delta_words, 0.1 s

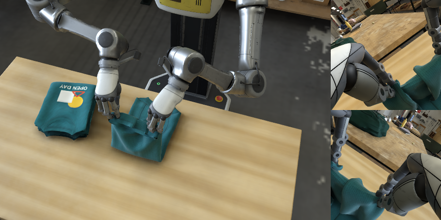R -166 920 674, 7 97 -25, -20 -23 -95, 0, tips 17 42 135, 26 55 136, 6 57 135, -11 51 132. L -38 920 625, -21 97 -13, 48 22 85, 0, tips 17 -41 135, 26 -57 136, 8 -58 135, -11 -51 131. Base. Camera 1908, 0 80 60, 100 0 0

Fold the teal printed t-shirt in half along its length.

R down 1 near 1 tipaway 0t506541477i493475487m500488493r500501500 L down 1 near 1t506459478i493526487m498512494r500500500 B463500500
